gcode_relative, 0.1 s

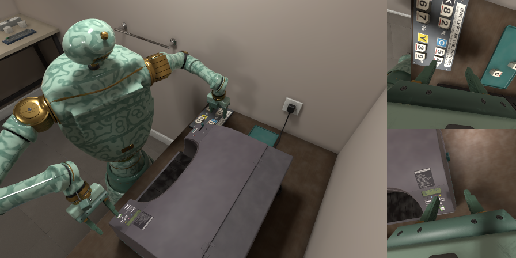R 460 -195 270, 49 19 -85, 36 -93 0, 60. L 182 501 140, -3 8 -100, 93 36 0, 70. Base. Camera 877 -134 1041, -56 38 -74, 58 81 -2

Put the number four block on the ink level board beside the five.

T2 G91 G1 X0.9 Y0.7 Z0.7
